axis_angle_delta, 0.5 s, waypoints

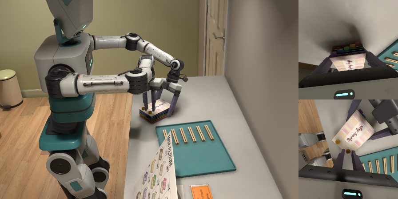R 410 32 903, 0 0 -100, 94 -35 0, 29. L 476 114 836, -36 -25 -90, 57 -82 0, 111. Base. Camera 387 -1418 1761, 1 87 -49, 100 -5 -6

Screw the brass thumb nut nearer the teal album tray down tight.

right position: 0.0 0.0 -1.7; rotation: -0.25 0.00 -0.97 0.2
left position: 0.0 0.0 0.0
base: 0.0 0.0 0.0
